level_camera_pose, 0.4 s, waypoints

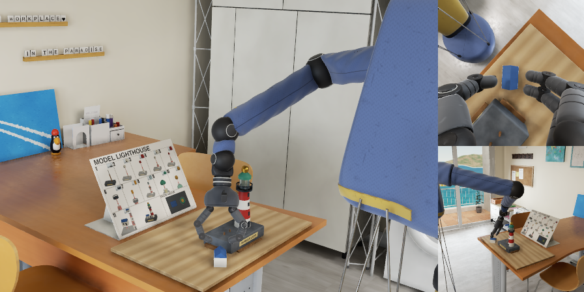R 32 749 1583, 0 93 -38, -100 0 -2, 49, tips 0 -37 160, 15 35 161, -15 35 161. Base. Camera 834, 1 26 96, 100 -4 0
R508687646500593462400500498049t500500500i500500500m500500500 B500500500

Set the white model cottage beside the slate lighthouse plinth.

R508700644501593462400500498049
